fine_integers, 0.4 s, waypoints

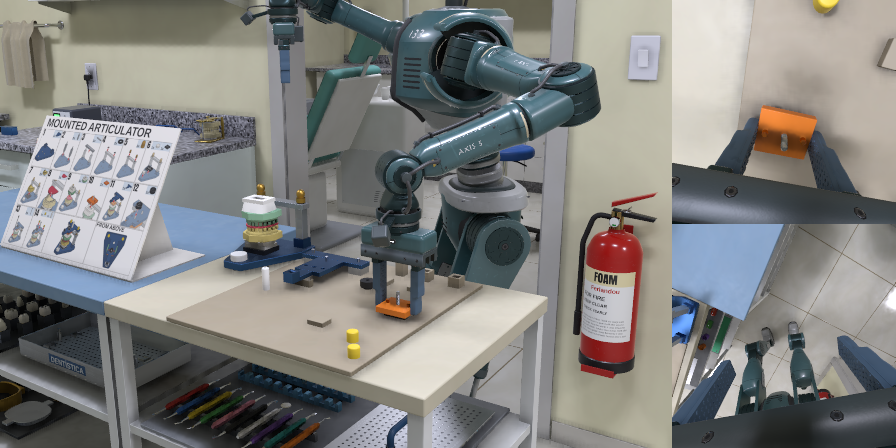R 398 -124 1191, 0 0 -100, 0 -100 0, 110. L 240 579 890, 0 0 -100, 77 -64 0, 53. Base. Camera 416 1707 1332, -7 -96 -26, -100 8 -2
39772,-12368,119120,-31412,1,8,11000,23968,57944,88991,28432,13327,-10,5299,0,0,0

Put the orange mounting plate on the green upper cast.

39773,-12371,119119,-31412,2,8,11000,24466,57207,91940,28432,13331,-14,4303,-3,-3,0
